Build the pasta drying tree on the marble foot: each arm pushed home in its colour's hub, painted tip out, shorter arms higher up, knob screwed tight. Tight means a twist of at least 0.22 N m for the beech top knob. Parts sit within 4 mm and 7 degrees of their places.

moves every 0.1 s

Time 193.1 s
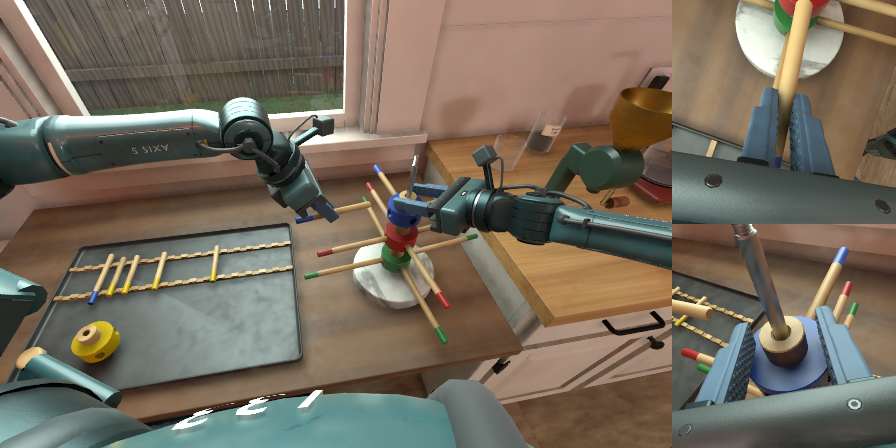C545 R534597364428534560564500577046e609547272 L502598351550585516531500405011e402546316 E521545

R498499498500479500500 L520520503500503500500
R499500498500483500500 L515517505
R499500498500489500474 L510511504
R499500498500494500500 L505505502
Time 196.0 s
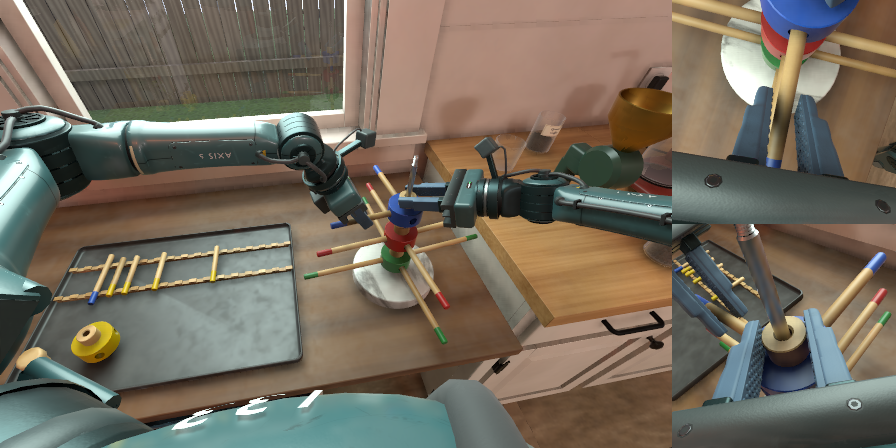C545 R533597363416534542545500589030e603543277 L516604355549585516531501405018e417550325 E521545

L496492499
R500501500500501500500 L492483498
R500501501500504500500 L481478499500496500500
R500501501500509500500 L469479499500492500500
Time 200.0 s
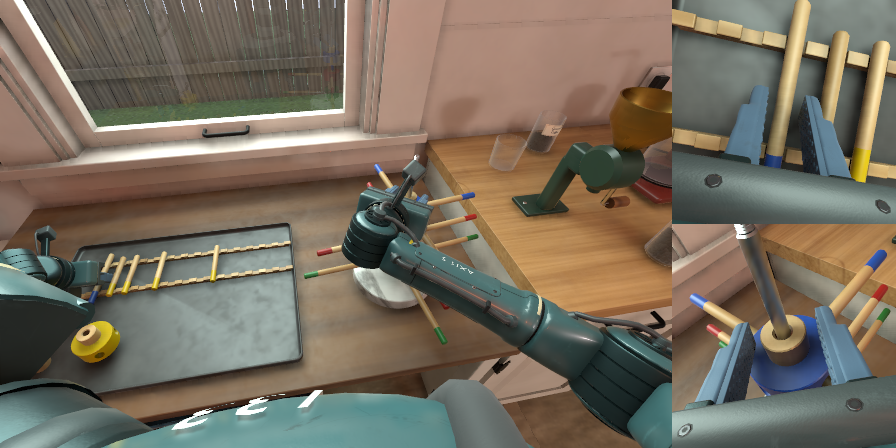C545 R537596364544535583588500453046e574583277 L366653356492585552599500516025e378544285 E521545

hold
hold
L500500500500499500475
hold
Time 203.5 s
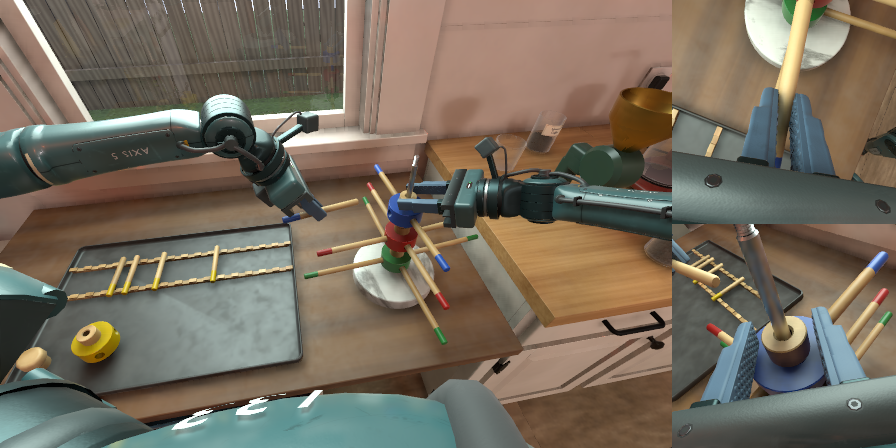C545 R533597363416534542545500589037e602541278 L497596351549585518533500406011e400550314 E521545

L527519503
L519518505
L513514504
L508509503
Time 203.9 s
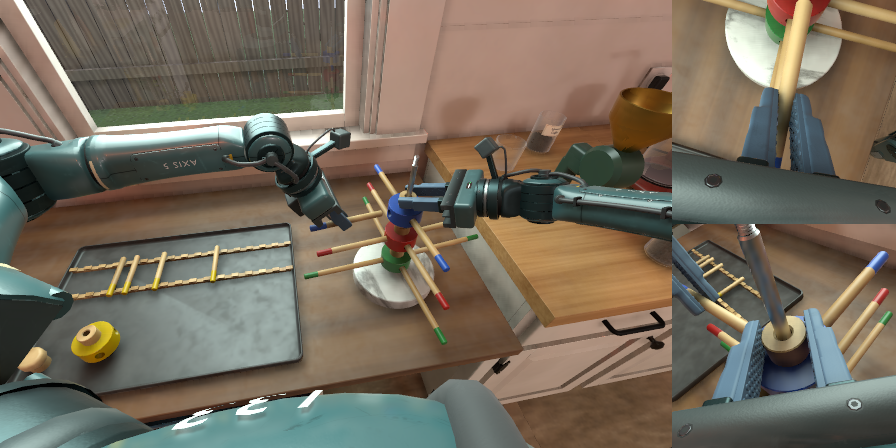C545 R533597363416534543545500589030e602541278 L507603352550585516530500405011e408554319 E521545

hold
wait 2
L500500500
hold
L503500501
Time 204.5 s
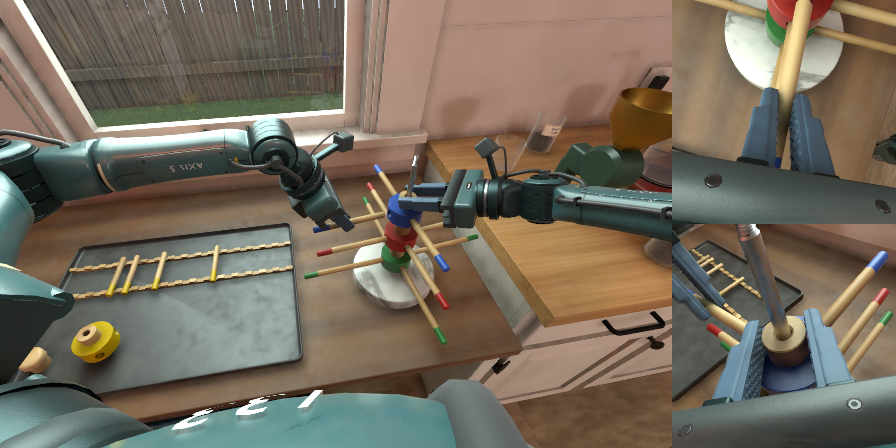C545 R533597363416534543545500589030e602541278 L508604353550585516530500405011e409555319 E521545

L506500502500501500500
R500503500 L508499503
R499505500499500499500 L510499503e509497506
R497507499 L511499503501500499500
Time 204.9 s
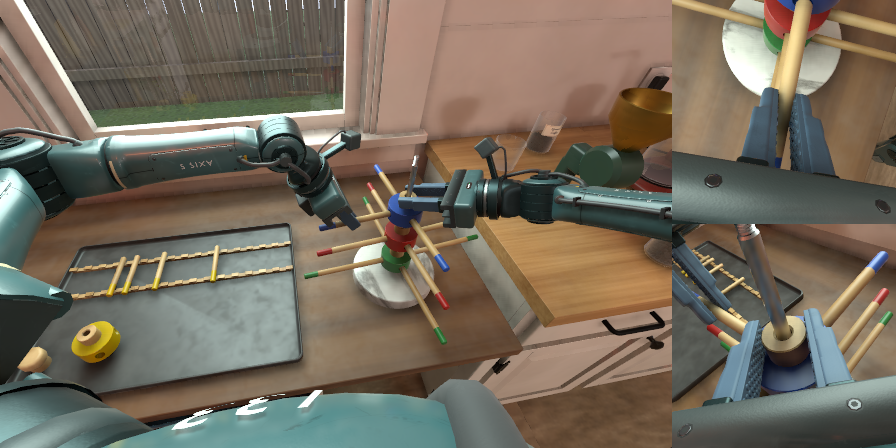C545 R533597363416534543545500589030e602541278 L511604354550585516529500404011e412555322 E521545

R495509499499499499500 L512499504501500498500
L515498503
R493509498 L519498505
R492509497 L523498506
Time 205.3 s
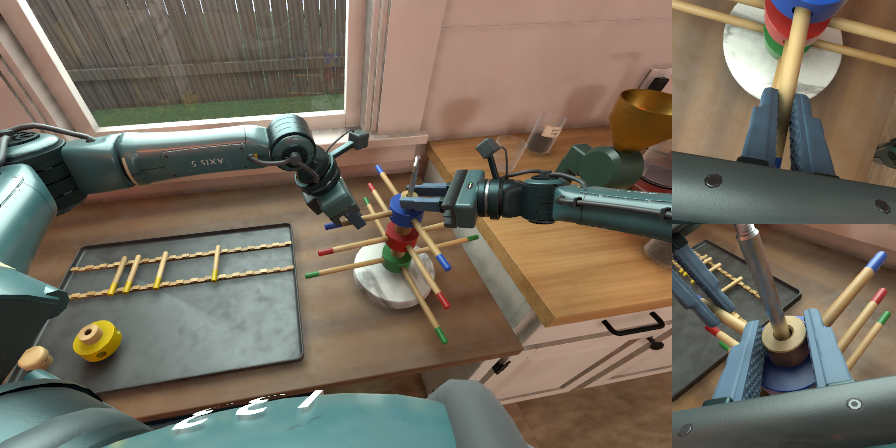C545 R534597363417534543546500589030e603541279 L514604355549586516530500405011e416555324 E521545

R491509497 L523497505501502496500
R491509497498497500500 L519497504
hold
R491509497
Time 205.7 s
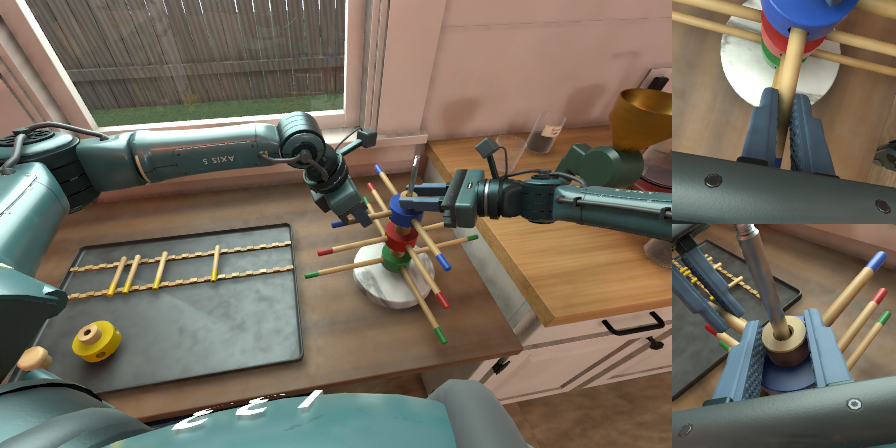C545 R534597363417534543546500589030e602541278 L517604356549586516530500405011e418555325 E521545

hold
L512497502
R495507498499499500500 L506499501501501498500
R498504499499499500516 L501500500500500499511
R499502500 L500501500500500500500
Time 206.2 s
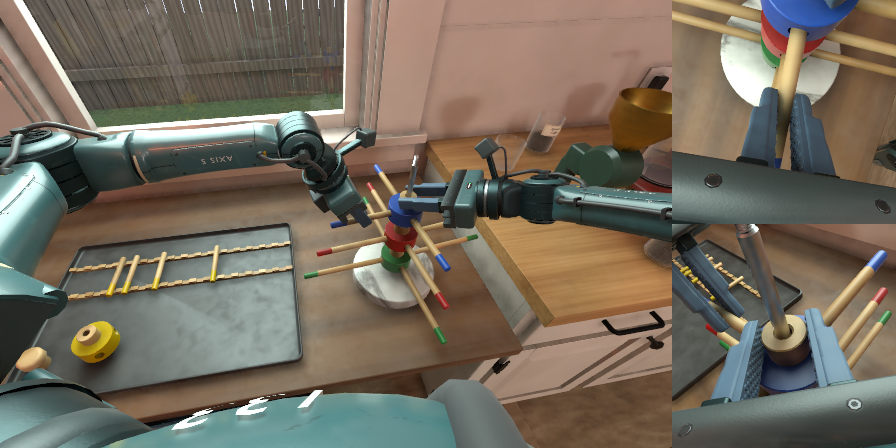C545 R533597363416535542545500589036e602541278 L516604355549586516530500405016e417555324 E521545

R500499500500500500500 L499500500
R507495497 L497492499
R514492493500500500510 L493483497
R522486488500500502500 L484479493500499499500
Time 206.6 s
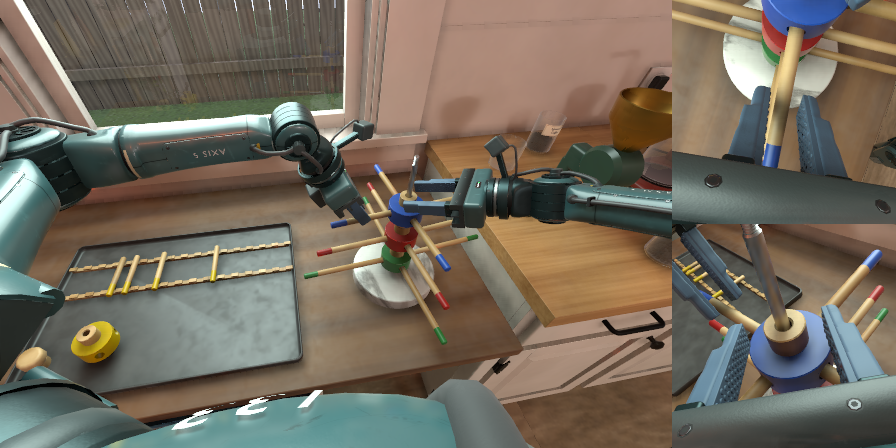C545 R537595361416534543545500589056e604540276 L514600354549586516530501405022e415553324 E521545

R527479484502501503500 L473479490501497498540
R528469482504502506500e528487472 L459487484502496497540
R527460480505503509500e528488469 L450498479502496496540
R526453480506503511500 L447509479502495496540
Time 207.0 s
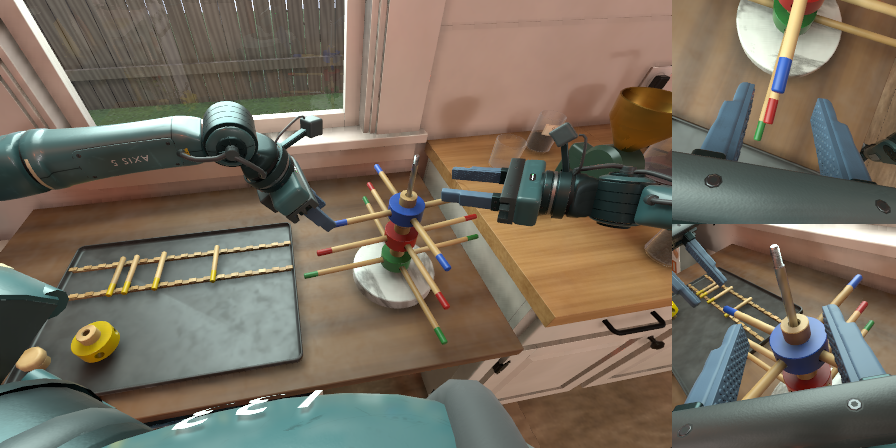C545 R550579352415522548549500587056e616534264 L495595347552582522536502407048e398549312 E521545

R524451480506503511500 L450517480502495497540
R520459484505503510500 L453525481501495497535
R514472489504502507500 L455532483501495496500
R507486495502501504500 L455538484502496496500
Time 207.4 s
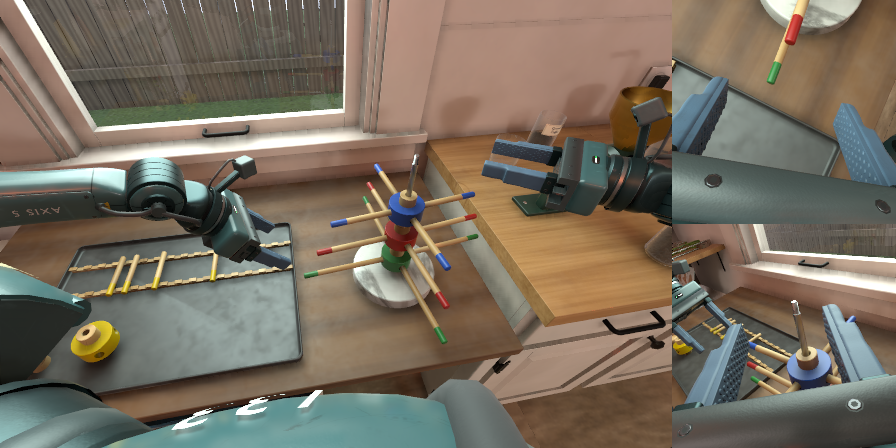C545 R557563346415508553553500585056e625533251 L474607339555579528543502410084e381544292 E521545

L456541484502496497500
L457541485502495497500
L457541485502495497500
L457539485502496497500
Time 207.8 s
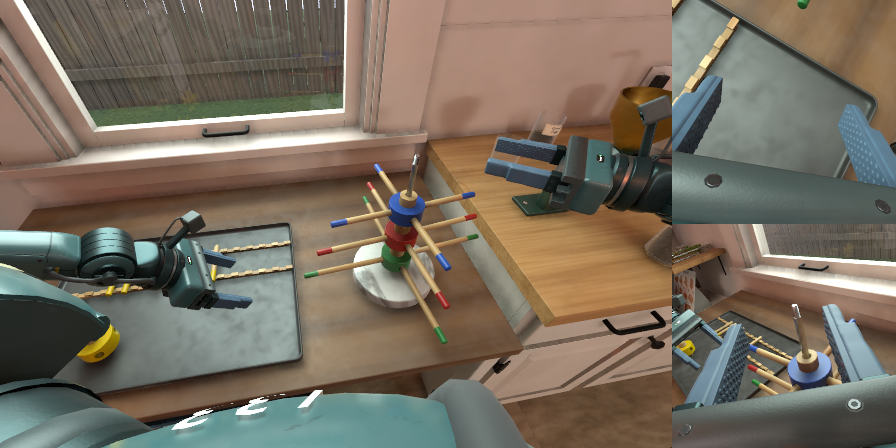C545 R557563346415507553553500585056e625533250 L458623333556576534549503413088e376538280 E521545

R500500500 L458537486501496497500
L465526489501496498500
R500500500 L471515491501497498500
L475508493501498498500
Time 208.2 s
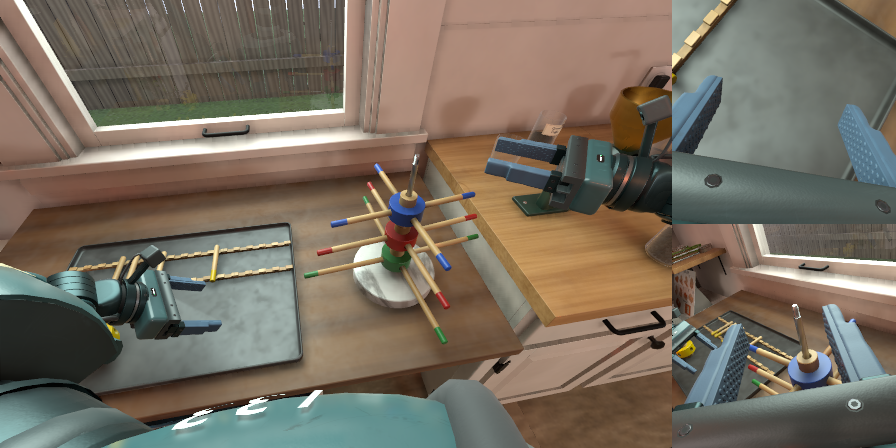C545 R557563346415507553553500585056e625533250 L440635327557572539554502416088e376534278 E521545

L472505491501497498500
L462497489502496497500
L451490485502495497500
L447485483502495497500
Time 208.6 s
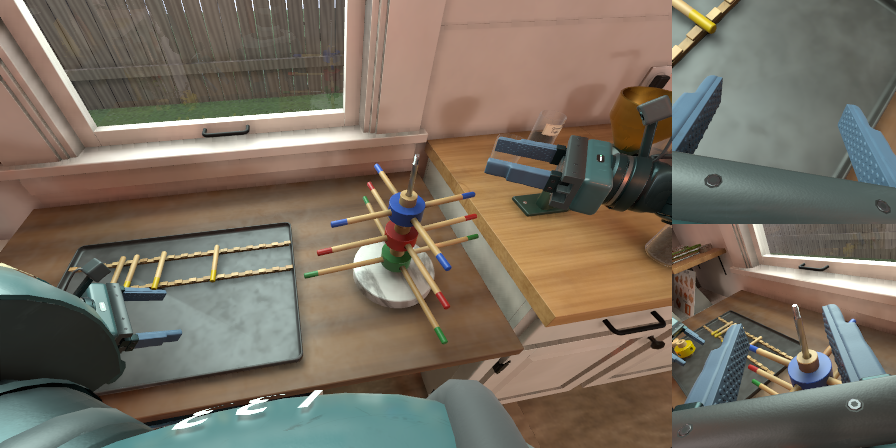C545 R557563346415507553553500585056e626533250 L425634323558569543558502419088e376526276 E521545

L445483483502495496500
L444487484503495496500e504485501
L443492485503494496500
L443496485502494496500
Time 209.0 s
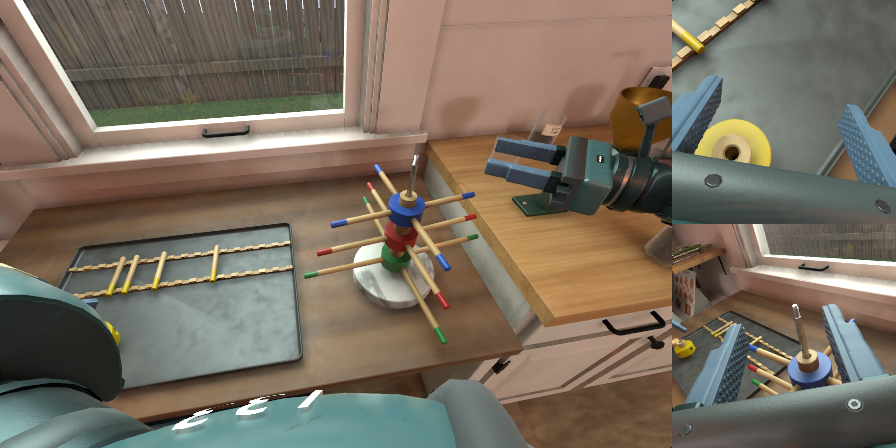C545 R557563346415507553553500585056e625533250 L397628315557564551566501425088e378519275 E521545

L449502486502495496500
L462513489502497497500
L476522494502498498500
L489525498
